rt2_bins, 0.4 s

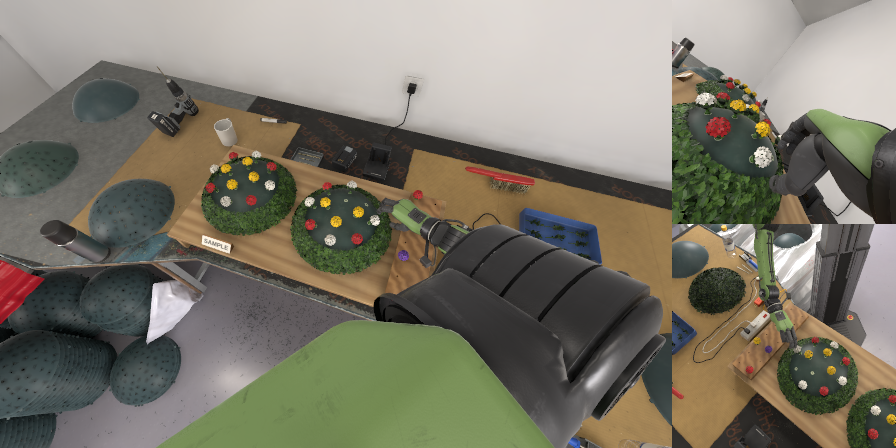R 384 -405 229, 55 4 -83, 81 19 55, 41, tips 15 19 124, 24 76 126, 6 75 125, -10 40 66. Head -33 60. Camera 106 -36 939, 42 -27 -87, -54 -84 0

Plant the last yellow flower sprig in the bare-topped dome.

0 90 69 124 96 160 138 144 128 128 128 128 128 128 128 128 128 128 128 128 128 128
